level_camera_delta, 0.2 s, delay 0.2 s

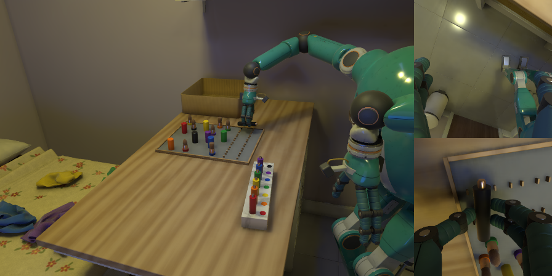R 162 577 1333, -6 99 -9, -42 -11 -90, 15, tips 0 -16 145, 12 16 146, -12 15 146. L 290 456 544, 0 100 0, -8 0 100, 126, tips 0 75 145, 12 -74 147, -12 -74 147. Camera 1411, -2 44 90, 100 4 0

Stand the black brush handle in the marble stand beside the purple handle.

R500481446476515480485t500508497i500494498m500494498 L500500500
